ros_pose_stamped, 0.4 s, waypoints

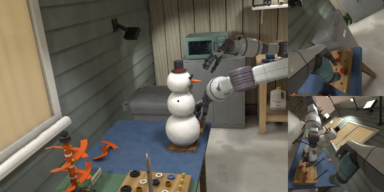R 718 -344 358, 46 32 -83, 33 80 49, 78, tips 21 9 153, 30 107 154, 6 107 154. L 772 -106 60, 18 13 -97, -63 77 -1, 17, tips 22 -32 154, 23 -85 155, 9 -54 93. Base. Camera 484 1828 914, 31 -90 -32, -95 -30 -10
right_pose: {position: {x: 0.7183, y: -0.3435, z: 0.3579}, orientation: {x: 0.223, y: 0.930, z: 0.219, w: 0.195}}
right_gripper: {position: 0.0781}
right_thumb: {thumb_x: 0.0209, thumb_y: 0.0086, thumb_z: 0.1529}
right_index: {index_x: 0.0302, index_y: 0.1072, index_z: 0.1544}
right_middle: {middle_x: 0.0058, middle_y: 0.1071, middle_z: 0.1544}
left_pose: {position: {x: 0.7723, y: -0.1055, z: 0.0603}, orientation: {x: -0.335, y: 0.935, z: 0.033, w: 0.108}}
left_gripper: {position: 0.0172}
left_thumb: {thumb_x: 0.0217, thumb_y: -0.0317, thumb_z: 0.1536}
left_index: {index_x: 0.0230, index_y: -0.0846, index_z: 0.1551}
left_middle: {middle_x: 0.0087, middle_y: -0.0539, middle_z: 0.0925}
base: {forward: 0.0000, left: 0.0000, turn_left: 0.000}

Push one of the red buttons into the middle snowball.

right_pose: {position: {x: 0.7182, y: -0.3437, z: 0.3559}, orientation: {x: 0.223, y: 0.930, z: 0.220, w: 0.194}}
right_gripper: {position: 0.0780}
right_thumb: {thumb_x: 0.0210, thumb_y: 0.0084, thumb_z: 0.1529}
right_middle: {middle_x: 0.0059, middle_y: 0.1065, middle_z: 0.1544}
left_pose: {position: {x: 0.7713, y: -0.1064, z: 0.0232}, orientation: {x: -0.335, y: 0.936, z: 0.034, w: 0.106}}
left_gripper: {position: 0.0170}
left_thumb: {thumb_x: 0.0218, thumb_y: -0.0314, thumb_z: 0.1536}
left_index: {index_x: 0.0225, index_y: -0.0847, index_z: 0.1554}
left_middle: {middle_x: 0.0087, middle_y: -0.0536, middle_z: 0.0917}
base: {forward: 0.0001, left: 0.0001, turn_left: 0.000}
